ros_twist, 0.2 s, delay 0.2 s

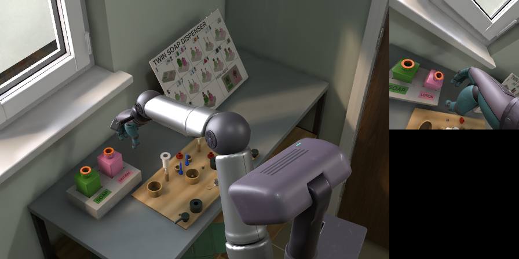R 597 -313 179, 0 0 -100, 91 -41 0, 44, tips 15 18 124, 24 76 125, 6 77 125, -10 40 66, -21 39 59. Base. Camera -155 716 1354, 34 -66 -67, -89 -45 -1

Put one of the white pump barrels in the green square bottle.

twist: {linear: {x: -0.150, y: -0.061, z: -0.069}, angular: {x: 0.00, y: -0.01, z: -0.02}}
gripper: {position: 0.043}
thumb: {thumb_x: 0.000, thumb_y: 0.000, thumb_z: 0.000}
index: {index_x: 0.000, index_y: 0.000, index_z: 0.000}
middle: {middle_x: 0.000, middle_y: 0.000, middle_z: 0.000}
ring: {ring_x: 0.000, ring_y: 0.000, ring_z: 0.000}
little: {little_x: 0.000, little_y: 0.000, little_z: 0.000}
cmd_vel: {linear: {x: 0.000, y: 0.000}, angular: {z: 0.00}}
